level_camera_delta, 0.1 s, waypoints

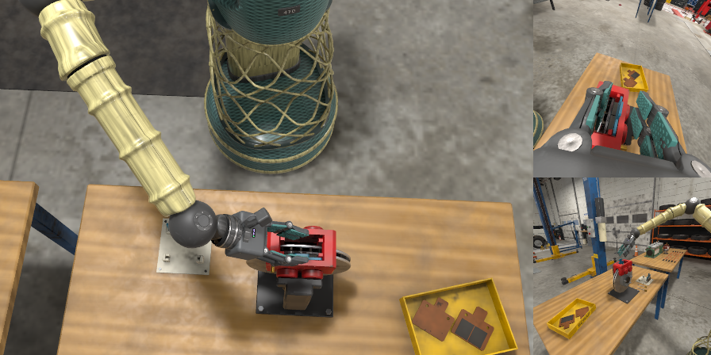R 50 1070 265, 82 58 -4, -5 -1 -100, 43. Base. Camera 1435, -1 93 36, 100 1 0

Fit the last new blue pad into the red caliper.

R458493519500500499511 B500500501
